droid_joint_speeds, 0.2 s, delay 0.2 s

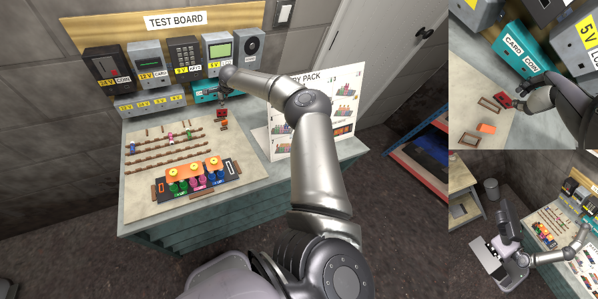R joints 111 37 51 60 94 47 -139, 680 -284 934, 0 0 -100, 96 -28 0, 14, tips 13 26 104, 20 52 106, 5 53 105, -9 34 55. Torso joints 719. Base. Head -25 52. Camera 120 -34 1384, 56 -26 -79, -42 -91 0

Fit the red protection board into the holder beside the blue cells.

[-0.11, -0.01, -0.03, -0.01, -0.05, -0.12, 0.07, 0.82, 0.000, 0.000, 0.000, 0.000, 0.000, 0.000, 0.000, 0.000, 0.000, 0.000, 0.000, 0.000, 0.000, 0.000, 0.000, 0.00, 0.00, 0.00]
